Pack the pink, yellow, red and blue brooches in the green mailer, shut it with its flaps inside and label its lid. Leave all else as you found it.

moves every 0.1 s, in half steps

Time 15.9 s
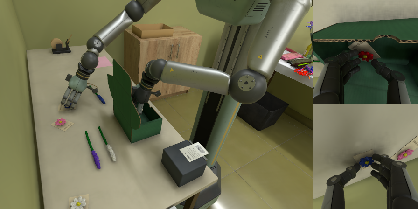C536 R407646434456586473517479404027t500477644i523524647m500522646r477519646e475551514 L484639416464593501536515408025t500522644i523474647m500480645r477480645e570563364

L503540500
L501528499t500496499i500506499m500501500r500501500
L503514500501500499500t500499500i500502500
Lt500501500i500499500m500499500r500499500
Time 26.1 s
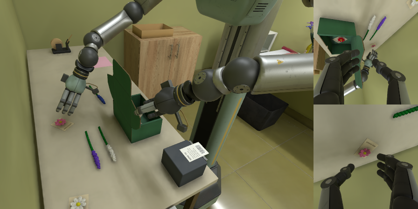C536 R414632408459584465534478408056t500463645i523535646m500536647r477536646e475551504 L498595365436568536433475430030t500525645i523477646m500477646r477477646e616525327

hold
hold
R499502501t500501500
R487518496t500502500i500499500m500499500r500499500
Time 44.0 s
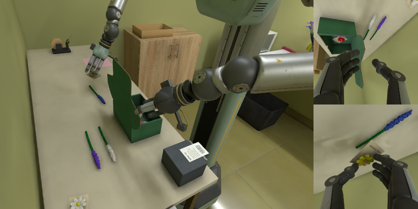C536 R426624480457586473519479404033t500473645i523527647m500524646r477523646e468508556 L498594365437568536433475430030t500525645i523477646m500477646r477477646e615525327

R589488441500488500500e493506487
R587488440500488500500e490510482
R587490437497488500500e487514473
R586490436497488500500
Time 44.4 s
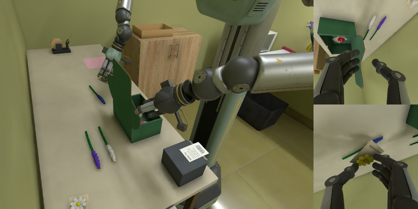C536 R445622466460586468528479406033t500473645i523526647m500524646r477523646e466510552 L498594365437568536433475430030t500525645i523477646m500477646r477477646e615525327

R583490433500488500500
R580490433500488500500
R579490429500488500500e477524435
R576492426501490499500e474524421
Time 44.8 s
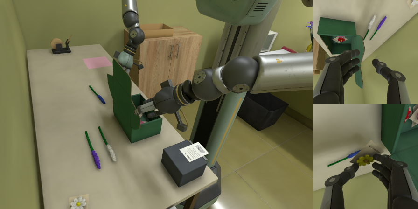C536 R462620451463586465536479409033t500473645i523526647m500524646r477523646e462515541 L498594365437568536433475430030t500525645i523477646m500477646r477477646e615525327

R570492420501490499500e478530414
R567492418501490499500e484534408
R564492415501490499500e489534400
R560490413501492499500e498536397
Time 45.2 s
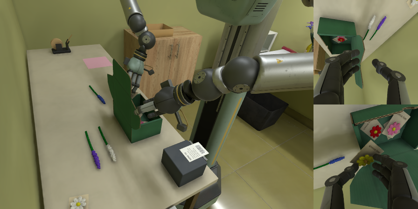C536 R477618432466587463543479412033t500474645i523526647m500524646r477523646e458522521 L498594365436568536433475430030t500525645i523477646m500477646r477477646e615525327

R557492413501492499500e506538397
R556492412501492499500e513536395
R553492418501492499500e519530401
R545494429501492499500e522522415
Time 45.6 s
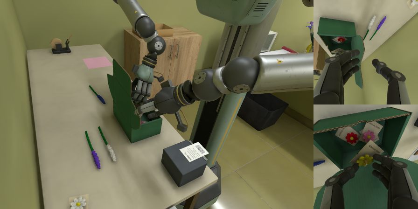C536 R488617413469587462548480414033t500474645i523526647m500524646r477523646e461530499 L498595365436568536433475430030t500525645i523477646m500477646r477477646e615525327

R534496449
R521496470500498500500
R508498491
R503498500
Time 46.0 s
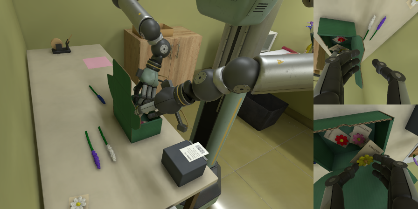C536 R492617406470588462549480415033t500474644i523526647m500524646r477523646e464533490 L498594365436568536433475430030t500525645i523477646m500477646r477477646e615525327

R500498503
hold
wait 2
R500498503
R499498504
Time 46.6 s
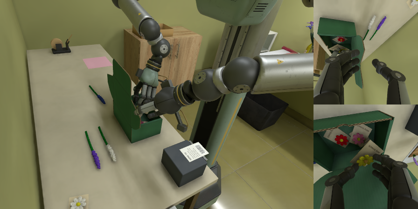C536 R492616406470588462549480415033t500474644i523526647m500524646r477523646e464533490 L498594365436568536433475430030t500525645i523477646m500477646r477477646e615525327

hold
hold
hold
R499516501503500497500
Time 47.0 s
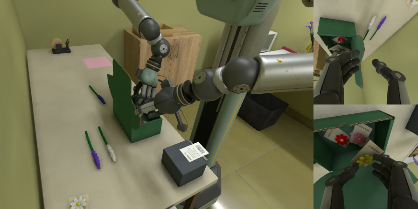C536 R492617406470588462549480415033t500474644i523526647m500524646r477523646e464533490 L498594365436568536433475430030t500525645i523477646m500477646r477477646e615525327

R494538500506500494500
R492558500510498493500
R490570499511498491500e513512484
R493566499510500490500e513512482
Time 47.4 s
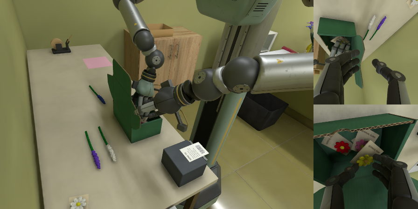C536 R490631406476592469549484414032t500474644i523526647m500524646r477523646e466535488 L498594365436568536433475430030t500525645i523477646m500477646r477477646e615525327

R496554501507500493500t500505499i500495499m500499499r500499499
R500540503506500494500t500504500m500499500
R500528503t500502500i500497500
R500512503501500499500t500501500i500499500m500501501r500501501
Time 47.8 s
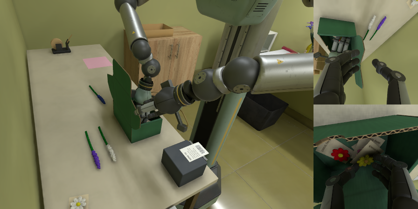C536 R489639406479594473548485413031t500475645i523526647m500523646r477522646e468538486 L498594365436568536433475430030t500525645i523477646m500477646r477477646e615525327

Rt500499500i500501500m500501500
Rt500499500m500502500r500502501
Rt500498500r500502500
Rt500498500i500501500m500502500r500502500
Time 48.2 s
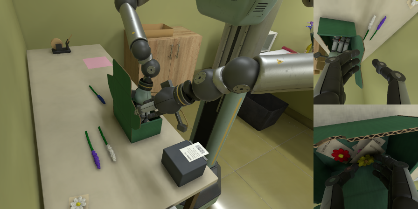C536 R489639406479594473548486413035t500473645i523528647m500525646r477524647e468538486 L498595365436568536433475430030t500525645i523477646m500477646r477477646e615525327

Rt500496500i500502500m500504500r500504500
Rt500494500i500504500m500505500r500505500
Ri500504500r500504500
Rt500495500i500504500m500502500
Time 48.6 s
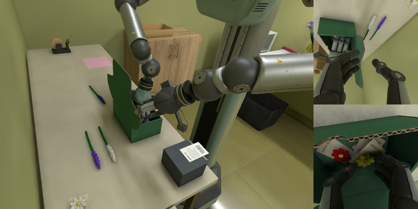C536 R489639406479594473548486413044t500468645i523532647m500529646r477529647e468538486 L498594365436568536433475430030t500525645i523477646m500477646r477477646e615525327

Rt500496499
hold
hold
Rt500499501m500501500r500502500
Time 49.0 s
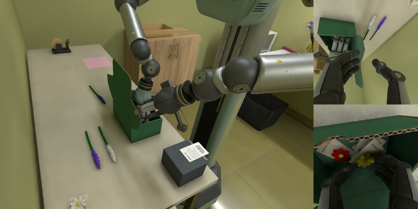C536 R489639406479594473548486413047t500465644i523534647m500530646r477529647e468538486 L498595365436568536433475430030t500525645i523477646m500477646r477477646e615525327

Rt500500501i500499500r500501500
R503480503497500503500t500504500i500497500m500499500r500499500
R503456503494500506500t500508499i500495499m500497499r500496499
R506428506489500509500t500501500i500499500m500502500r500502500e482476516
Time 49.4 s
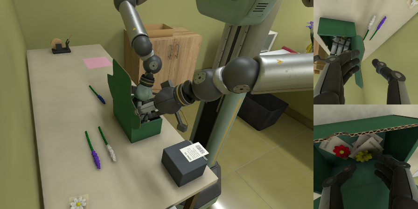C536 R490634406477593471548485414044t500468644i523531647m500529646r477529647e467537487 L498595365436568536433475430030t500525645i523477646m500477646r477477646e615525327

R510408510486500511500i500499500m500500501r500499500e478470520
R510406513486498511500t500501501i500497501m500497501r500497501e480472517
R509416514490496510500t500504500i500495500r500495500e485478513
R499430518493490510500i500495500m500494500r500495500e485474518
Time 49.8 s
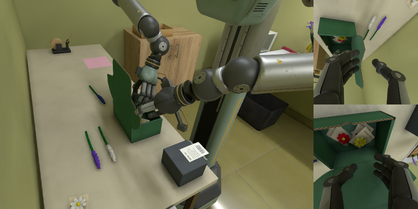C536 R491613408471587461552481417039t500470645i523528647m500527647r477526647e463531491 L498594365436568536433475430030t500525645i523477646m500477646r477477646e615525327

R489444526497482511500t500505500i500494500e478464528
R480454534499476513500t500502500i500499500m500499500r500499500
R475460540499470516500t500503499i500498499m500498499r500498499
R471466544497468517500t500501500i500499500m500499500r500499500
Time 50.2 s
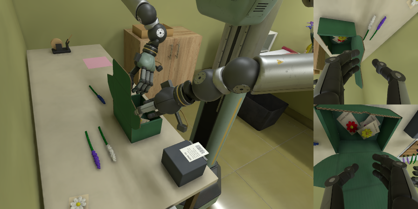C536 R487604414470584455567485427033t500473645i523525647m500524647r477524647e457522502 L498595365436568536433475430030t500525645i523477646m500477646r477477646e615525327

R468470544497466517500i500499500
R468474541497466517500t500504500i500498500m500498500r500498500
R468478538496466516500t500507498i500496499m500496499r500496499
R468480538496466516500t500501500i500499500m500500499r500500501
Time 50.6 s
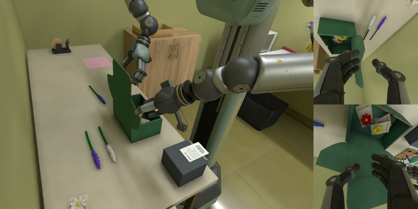C536 R479598424473579445586494450026t500477644i523522646m500521646r477521646e456513523 L498594365436568536433475430030t500525645i523477646m500477646r477477646e615525327

R465482538497466517500t500499501m500501500r500501500
R463484537497466517500
R465488536496464516500r500501500e522472572
R465490533496464516500i500501500
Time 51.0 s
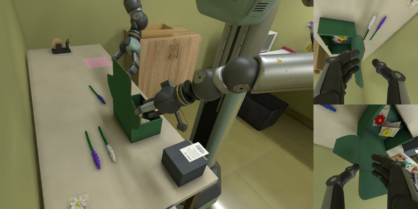C536 R471595431479574436596504474030t500475645i523522646m500523646r477523647e460507541 L498594365436568536433475430030t500525645i523477646m500477646r477477646e615525327

R461494531497466517500
R459496530497466517500
R461498529497466514500
R459500527497466514500
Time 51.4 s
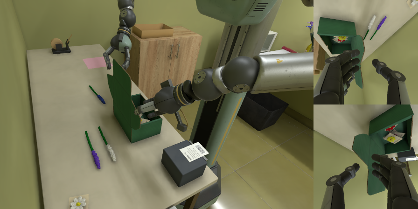C536 R462594437488571430599516499030t500475645i523523646m500523646r477523647e465503552 L498594365437568536433475430030t500525645i523477646m500477646r477477646e615525327

R458502526497464514500
R463502523499468513500
R468500519497474511500
R479500513499482507500
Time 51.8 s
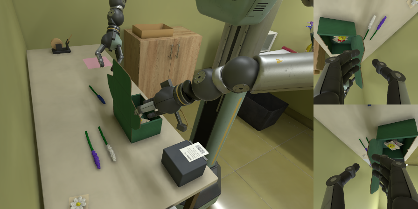C536 R454595442498569427595525521030t500475645i523523646m500523646r477523647e467501556 L498594365437568536433475430030t500525645i523477646m500477646r477477646e615525327

R489500509499490504500
hold
hold
hold
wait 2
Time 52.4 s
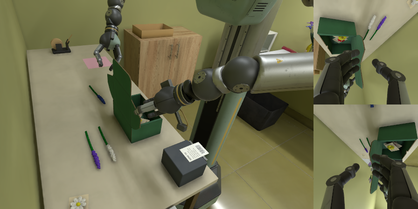C536 R453595442499568427594526523030t500475645i523523646m500523646r477523647e467500556 L498594365437568536433475430030t500525645i523477646m500477646r477477646e615525327

R503500500
hold
R503498500
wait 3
R499498501 L499500501 B499500500
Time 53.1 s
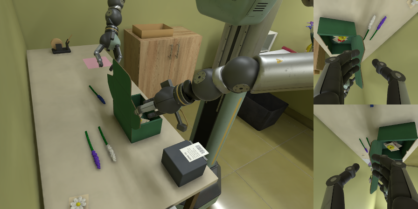C536 R453595442499568427594526523030t500475645i523523646m500523646r477523647e467501556 L498594365437568536433475430030t500525645i523477646m500477646r477477646e615525327

R494498500 L494500500 B497501500
R491498497 L491498497 B495502500
R489498497 L490496496 B493503500
R486498497 L489498497 B492503500
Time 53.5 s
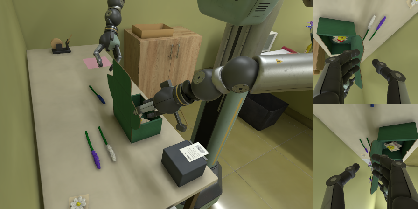C536 R453595442499568427594526523030t500475645i523523646m500523646r477523647e468501555 L498594365437569536433475430030t500525645i523477646m500477646r477477646e616526327

R484498496 L484498499 B490503500
R479498496e489492483 L479498496 B489503500
R476498496e489492483 L475498495 B488504500
R475498495 L475500495 B487505500
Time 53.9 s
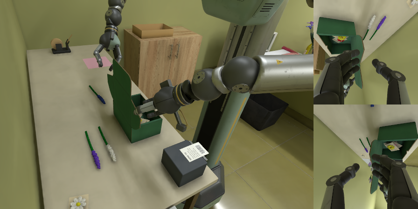C536 R453595442499568427594526523030t500475645i523523646m500523646r477523647e472500554 L498595365437569536433475430030t500525645i523477646m500477646r477477646e616528329

R473498493 L475500495 B486505500
R473496493 L475498495 B485505500
R472498495 L472498495 B485505500
R472498495 L472498495 B485505500
